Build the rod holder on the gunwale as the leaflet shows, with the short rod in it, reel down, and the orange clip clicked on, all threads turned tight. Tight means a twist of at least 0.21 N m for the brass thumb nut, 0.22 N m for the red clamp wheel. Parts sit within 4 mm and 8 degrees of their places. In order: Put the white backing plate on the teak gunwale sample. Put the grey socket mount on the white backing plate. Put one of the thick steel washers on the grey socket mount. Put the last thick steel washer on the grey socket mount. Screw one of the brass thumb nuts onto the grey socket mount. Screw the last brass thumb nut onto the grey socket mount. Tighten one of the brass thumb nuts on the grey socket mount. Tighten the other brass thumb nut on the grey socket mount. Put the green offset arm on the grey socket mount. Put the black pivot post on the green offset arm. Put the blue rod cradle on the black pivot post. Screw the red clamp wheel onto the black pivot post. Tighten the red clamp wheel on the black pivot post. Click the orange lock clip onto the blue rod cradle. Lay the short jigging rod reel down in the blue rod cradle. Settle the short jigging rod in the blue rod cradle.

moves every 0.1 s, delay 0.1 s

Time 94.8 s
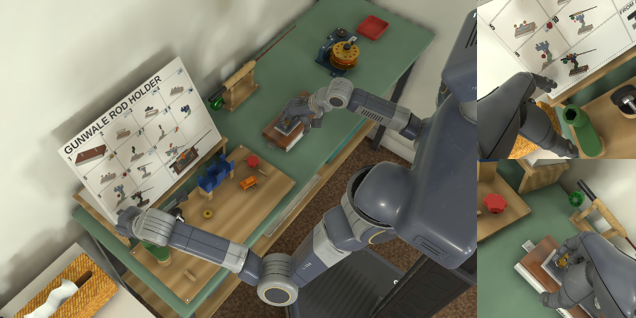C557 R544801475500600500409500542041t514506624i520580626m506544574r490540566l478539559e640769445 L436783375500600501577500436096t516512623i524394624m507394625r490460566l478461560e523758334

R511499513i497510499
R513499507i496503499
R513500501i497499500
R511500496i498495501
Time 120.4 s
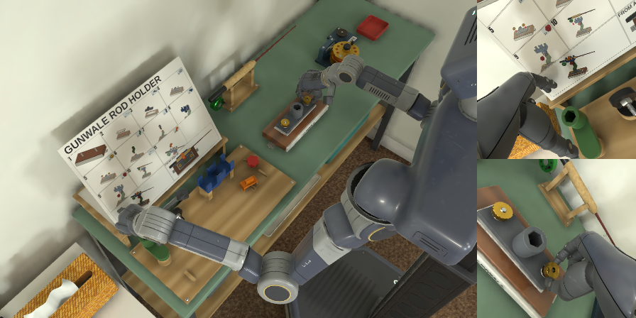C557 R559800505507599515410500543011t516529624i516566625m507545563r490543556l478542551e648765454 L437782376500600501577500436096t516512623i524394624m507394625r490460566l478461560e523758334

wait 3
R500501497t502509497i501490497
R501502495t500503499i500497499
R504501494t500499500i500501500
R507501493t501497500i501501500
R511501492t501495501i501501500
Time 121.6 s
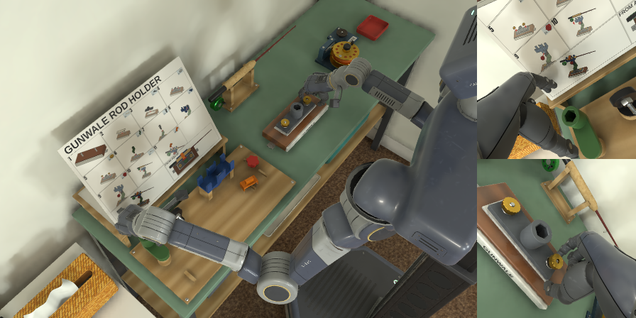C557 R564800503507599516410499543031t515520624i515588625m507544566r490542557l478541552e650767446 L436782376500600501577500436096t516512623i524394624m507394625r490460566l478461560e524758334

R516501500t500489500m500500506r500499504
R514501497i500494501m500499505r500500504l500500503
R512501493i500489502r500500502l500500502
R509500489i501484503r500500502l500500502
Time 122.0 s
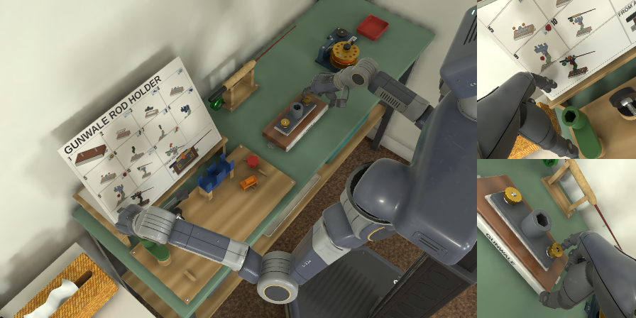C557 R569801503507599516410499543053t515506624i514603623m507544573r490541563l478540557e651767442 L436782376500600501577500436096t516512623i524394624m507394625r490460566l478461560e524758334

R504500485i503480503r500500502l501499502
R498501483i506477503r500500502
R491501482i506476503r500499501
R486502484i506485501
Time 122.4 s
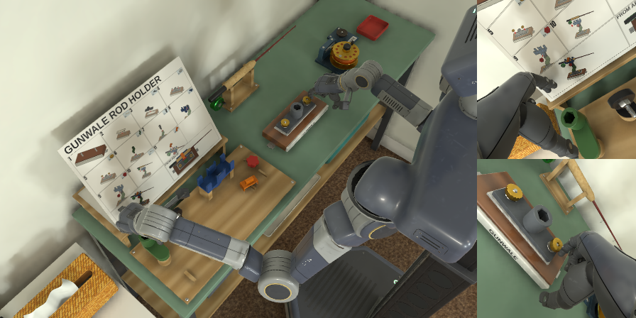C557 R571800499507599516411499545040t515505624i514578625m507544574r490541566l479539559e651768436 L437782377500600500577500436096t516512623i524394624m507394625r490460566l478461560e524758335

R486502492i504498501
R489502501i502505501
R493501507i499510500e495499512
R498500511i498512500e498498513
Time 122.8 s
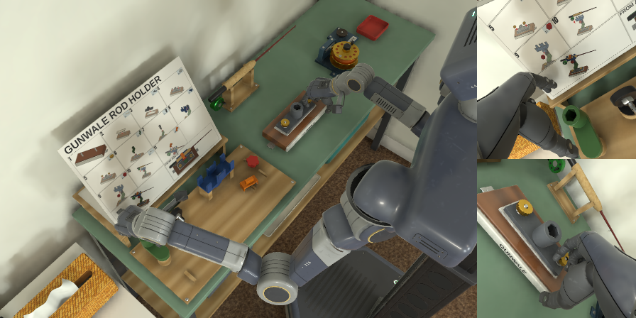C557 R564801498508599515409501542039t515506624i519575626m507544574r490540566l479539559e647769439 L436782376500600501577500436096t516512623i524394624m507394625r490460566l478461560e523758334

R503499513i497515499
R507499515i496513499
R511500513i495506499
R513500507
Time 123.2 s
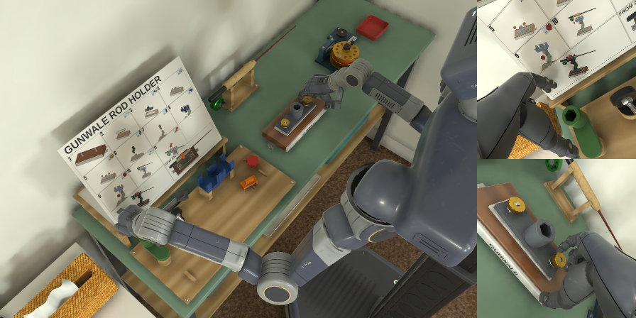C557 R565801502507599515409500542049t515506624i515595625m507544574r490540566l479539559e648768443 L436782376500600501577500436096t516512623i524394624m507394625r490460566l478461560e523758334

R514500501i498497500
R512500496i499495501
R510499492i500491501
R506499488i502488502e500502488
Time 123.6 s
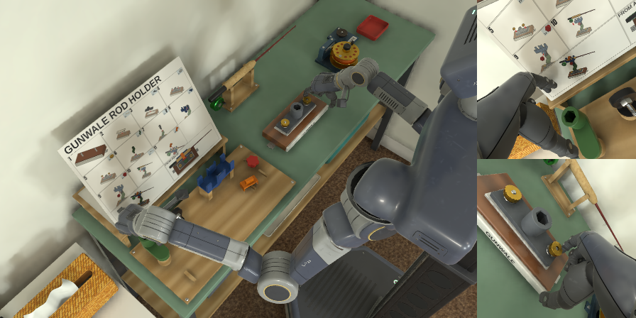C557 R570801503507598516410500544051t515505624i511599623m507544574r490540566l479539559e648769437 L436782376500600501577500436096t516512623i524394624m507394625r490460566l478461560e523758334

R502500485i504485502e503500493
R496500483i504485502e503499498
R490500483i505489501e502499503
R487501488499497500500i504499501
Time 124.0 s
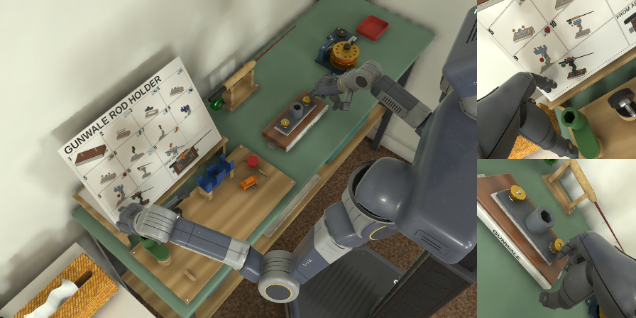C557 R571800499507598516410500545041t515505624i513580625m507544574r490540566l479539559e649769434 L437782376500600501577500436096t516512623i524394624m507394625r490460566l478461560e524758335

R487501495i503504501
R489502501i501509501
R492501506i500513500e495500512
R497501511i499515499e499498515
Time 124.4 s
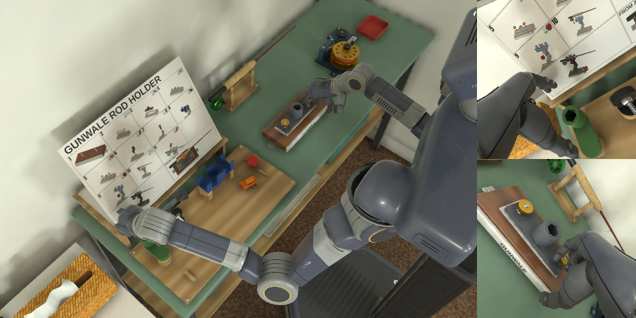C557 R565801497507599515409500542040t515506624i518577626m507544574r490540566l479539559e647769436 L436782376500600501577500436096t516512623i524394624m507394625r490460566l478461560e523758334

R500500513i499515499e502497516
R505499514i498512499
R509500512
R512500506i497500500
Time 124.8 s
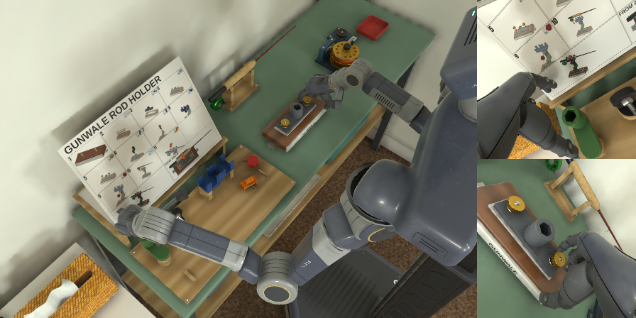C557 R565801502507599515409500542049t515505624i517595625m507544574r490540566l479539559e648768442 L436782376500600501577500436096t516512623i524394624m507394625r490460566l478461560e523758334

R513499501i497497500
R512500496i497493500
R510500493i498490501
R507499489i501486502e499501488
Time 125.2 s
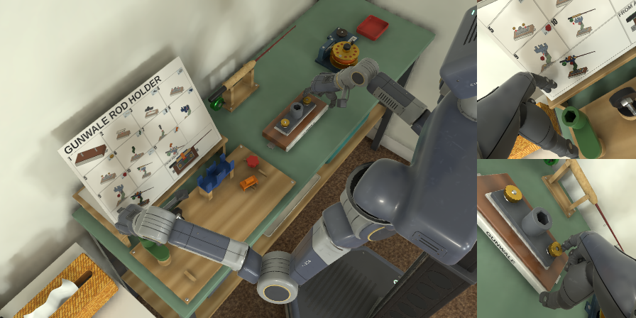C557 R570801503507599515410500543051t515505624i511599623m507544574r490540566l479539559e647769436 L436782376500600501577500436096t516512623i524394624m507394625r490460566l478461560e523758334

R502499486i503485502e501500491
R496499483i504485502e499501494
R490500483i504491501e496501496
R487501488i503499501
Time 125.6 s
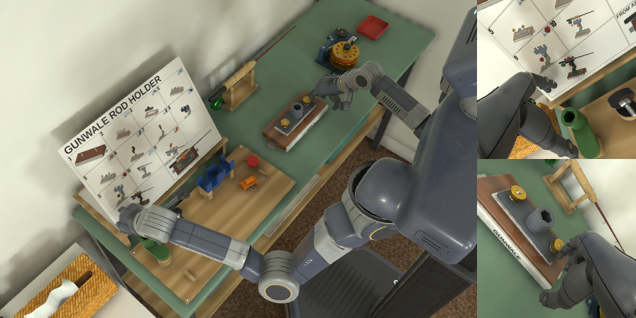C557 R570800499507599515410500544041t515505624i514579625m507544574r490540566l479539559e647770432 L437782376500600501577500436096t516512623i524394624m507394625r490460566l478461560e524758334

R487501494i503504501
R489502499i502509501
R491501505i501514500e497500513
R495501510i499517500
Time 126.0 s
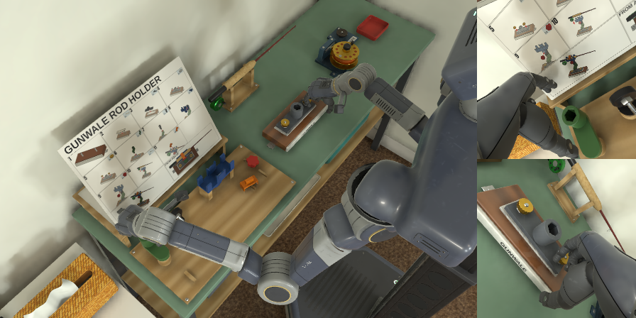C557 R565801497507599515409500542039t515506624i518575626m507544574r490540566l479539559e645770433 L436782376500600501577500436096t516512623i524394624m507394625r490460566l478461560e523758334

R499500513i499518499
R504499514i497514499
R508500512i496506499
R511500506
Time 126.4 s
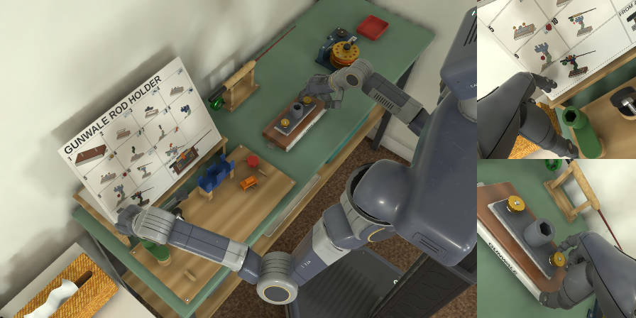C557 R565801502507599515409500542049t515506624i517595625m507544574r490540566l479539559e646769440 L436782376500600501577500436096t516512623i524394624m507394625r490460566l478461560e523758334

R512499501i498497500
R511500496i499494500
R510500493i500491501
R508501489i501487502e483504473
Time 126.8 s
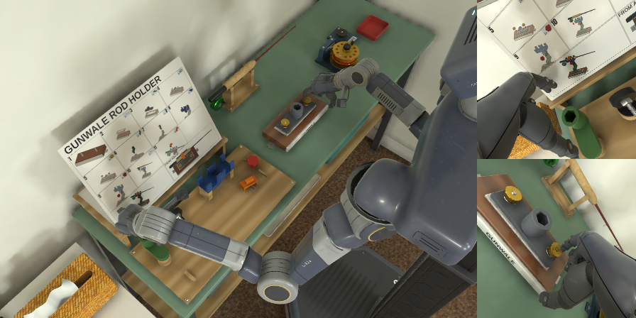C557 R570801503507599516410500543051t515505624i512600623m507544574r490540566l479539559e644770433 L436782376500600501577500436096t516512623i524394624m507394625r490460566l478461560e523758334

R503500486i503484502e473504467
R497499484i505483502e470502471
R491500483i505487501e478500481
R487501485
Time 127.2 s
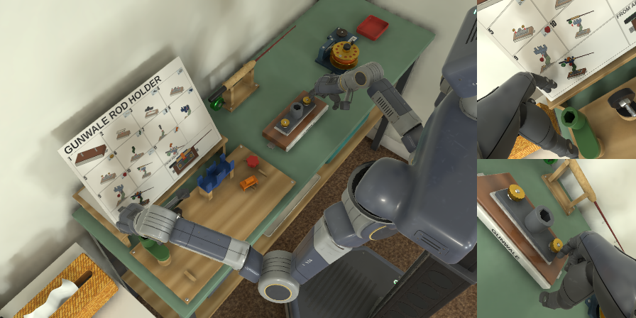C557 R570800499507599515410500544041t515505624i514579625m507544574r490540566l479539559e633771421 L437782376500600501577500436096t516512623i524394624m507394625r490460566l478461560e524758334

R488501493i503503501e524500524
R491503500i502507501e535498539
R492502505i501511501e531495543
R495500509i499513500e520494536
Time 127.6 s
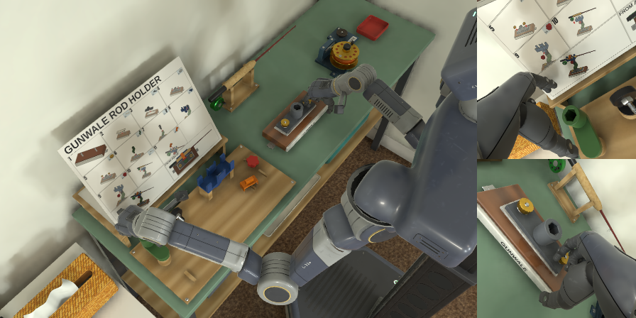C557 R565801497507599515409500542039t515506624i519576626m507544574r490540566l479539559e644770433 L436782376500600501577500436096t516512623i524394624m507394625r490460566l478461560e523758334

R498499512i498515500e510494526
R502499515i497516499e506496517
R508500515i496511499
R511500509i496504499
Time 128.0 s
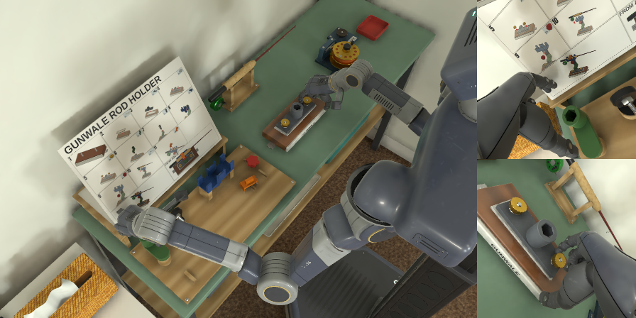C557 R565801501507599515409500542048t515506624i518594625m507544574r490540566l479539559e646769441 L436782376500600501577500436096t516512623i524394624m507394625r490460566l478461560e523758334

R512499504i497499500e496502489
R512499497i498496500
R510500494i499493501
R506500495i501490501
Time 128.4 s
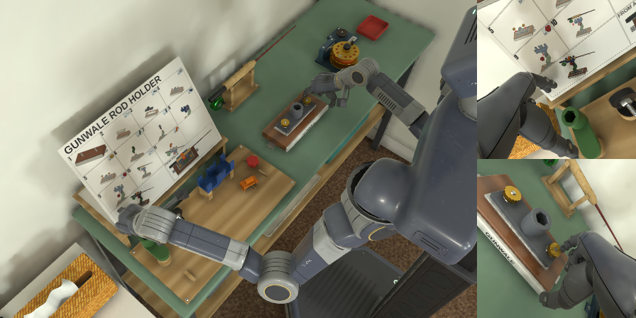C557 R569801503507599515410500543051t515505624i513600623m507544574r490540566l479539559e645770436 L437782376500600501577500436096t516512623i524394624m507394625r490460566l478461560e524758334

Ri502487502
Ri503486502
Ri504487502
Ri504489501
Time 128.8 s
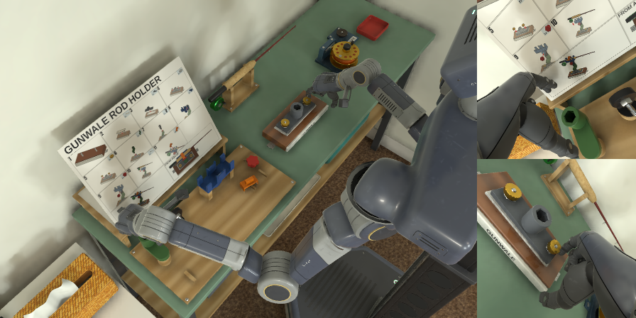C557 R571801503507599516410500543046t515505624i512589625m507544574r490540566l479539559e644770433 L437782376500600501577500436096t516512623i524394624m507394625r490460566l478461560e524758334

Ri504492501
Ri504495501
Ri504498501
R500502495i503501500
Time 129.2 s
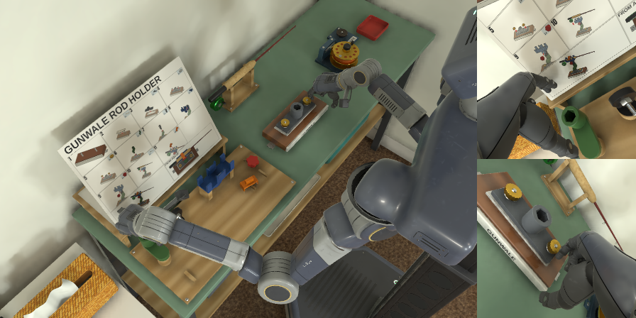C557 R571800503507599516410500543042t515505624i514582626m507544574r490540566l479539559e644770433 L437782376500600501577500436096t516512623i524394624m507394625r490460566l478461560e524758334

R501502493i503503500e491502489
R501501491i503504500e486503485
R500501491i503504500e485502484
R498501490i503505500
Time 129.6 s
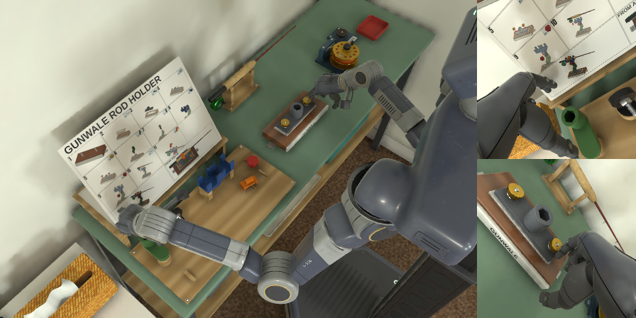C557 R572801501507599516410500544042t515506624i515583626m507544574r490540566l479539559e640771428 L437782376500600501577500436096t516512623i524394624m507394625r490460566l478461560e523758334

R497501490i502506500
R496501491i502508500
R495501492i501510500
R495501493i501511500e501500499
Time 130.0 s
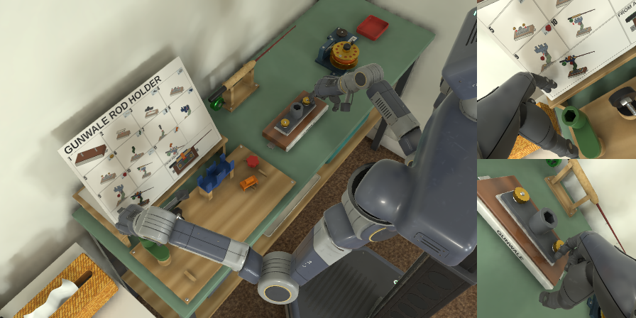C557 R571801499507599515410500543042t515506624i517582626m507544574r490540566l479539559e632771420 L437782376500600501577500436096t516512623i524394624m507394625r490460566l478461560e523758334

R494501494i500513500
R493501495i500514499
R493501497i500515498
R501500501500500500500i499517498
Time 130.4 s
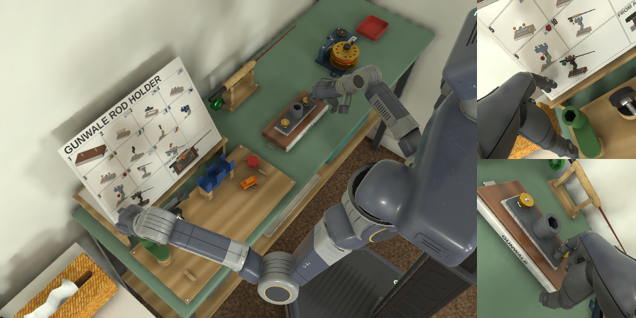C557 R569801496507599515410500543042t515506624i517582626m507544574r490540566l479539559e631771419 L437782376500600501577500436096t516512623i524394624m507394625r490460566l478461560e523758334

Ri498517498
Ri498514498
Ri497513498
Ri496512498
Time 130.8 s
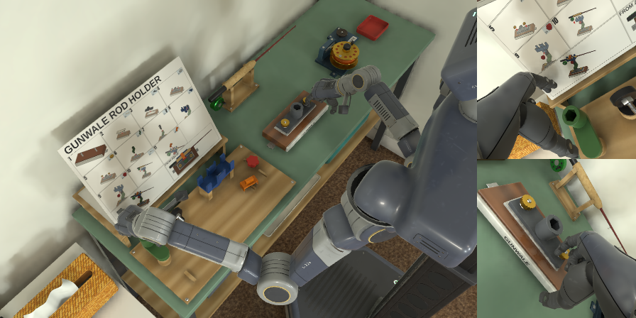C557 R569801496507599515409501542046t515506624i519589626m507544574r490540566l479539559e631771419 L436782376500600501577500436096t516512623i524394624m507394625r490460566l478461560e523758334

hold
Ri495511497
Ri494511497
Ri493510497
Ri493510498
R502498504i493510498
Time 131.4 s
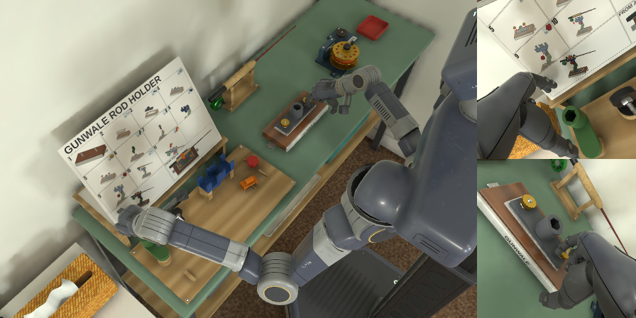C557 R569801496507599514409501541046t515505624i518589625m507544574r490540566l479539559e632771419 L436782376500600501577500436096t516512623i524394624m507394625r490460566l478461560e523758334

R502493502i492509498
R500487500502502501500i492509497e506500505
R496486505500498502500i491507497e528500533
R493490511498494502500i492507498e540497558
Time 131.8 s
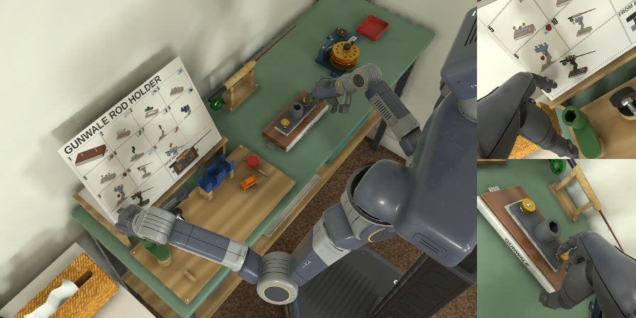C557 R568797496506599515408500540050t515505624i511597623m507544574r490540566l479539559e637771426 L436782376500600501577500436096t516512623i524394624m507394625r490460566l478461560e523758334

R492497512495490501500i502494501e533491563
R488498514493487502500i504491502e521486560
R486499515493486503500e511483554
R487499514494487503500i502496501
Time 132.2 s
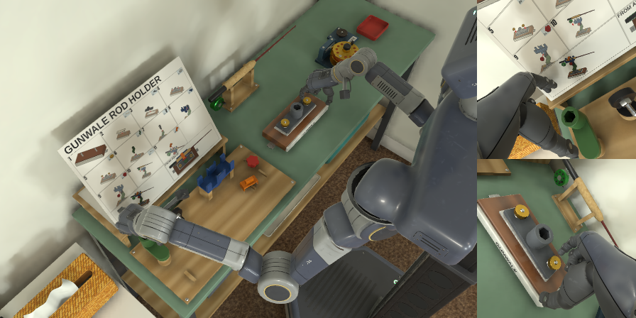C557 R563796502503600506403501522046t515505624i514590625m507544574r490540566l479539559e648765452 L437782376500600501577500436096t516512623i524394624m507394625r490460566l478461560e523758334

R490499511495489502500
R493499508497492502500
R497499504498496502500
hold
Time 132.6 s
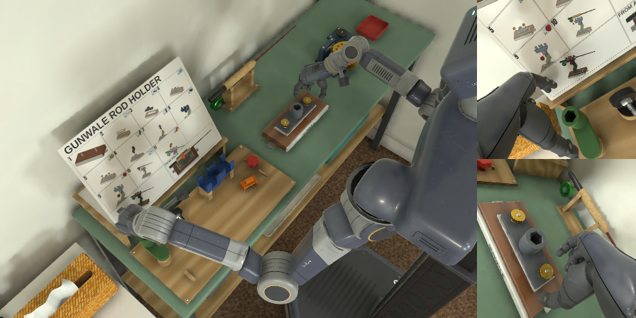C557 R559796506500600501401500510046t515505624i515588625m507544574r490540566l479539559e647761462 L436782376500600501577500436096t516512623i524394624m507394625r490460566l478461560e523758334

R501499500500500500500
hold
hold
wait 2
R501500500
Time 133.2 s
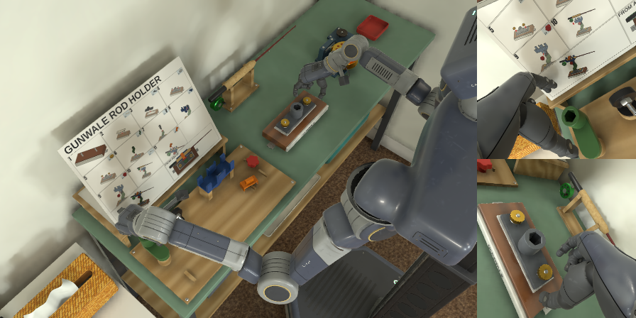C557 R559796506500600501401500510046t515505624i515588625m507544574r490540566l479539559e647761462 L437782376500600501577500436096t516512623i524394624m507394625r490460566l478461560e523758334

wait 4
Ri500501500m500500501
Rt500497501i502504501m499500509
Rt500491501i505510501m498506528
R501500499t500486500i506512500m498533546
Rt500486498i507512498m499557540
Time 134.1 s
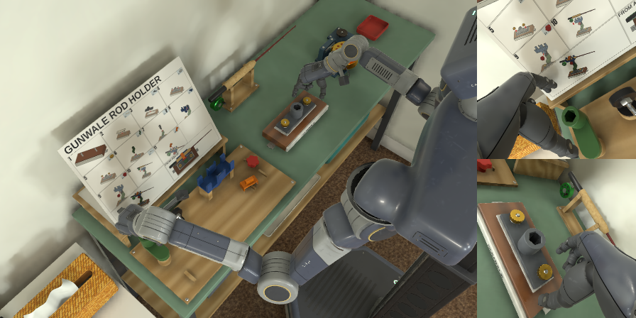C557 R559796506500600501401500510056t515499625i518596626m506545593r490540566l479539559e647761463 L437782376500600501577500436096t516512623i524394624m507394625r490460566l478461560e523758334

Rm500550523
Rm503533504
Rm502514499
hold
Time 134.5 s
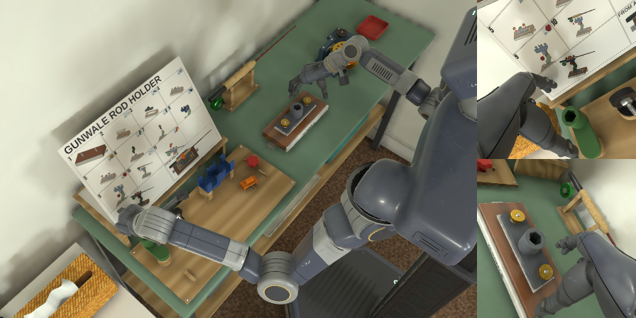C557 R559796506500600501401500510096t515488623i524605625m506604625r490540566l479539559e647761462 L437782376500600501577500436096t516512623i524394624m507394625r490460566l478461560e523758334

hold
Rt500509501i500496500m500495500
Rt500517501i500488500m500487500
Rt500516501i500489500m500487500
